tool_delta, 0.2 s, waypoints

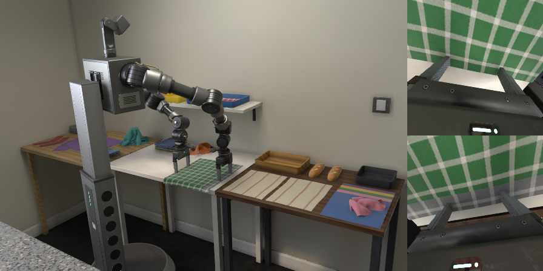R 77 831 1968, 0 100 0, 56 0 83, 110. L -177 832 2110, 0 100 0, -56 0 -83, 109. Base. Camera 1645, -2 29 96, 100 6 0

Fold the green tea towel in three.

R500500502500500501501 L485501502500500500500 B500500500
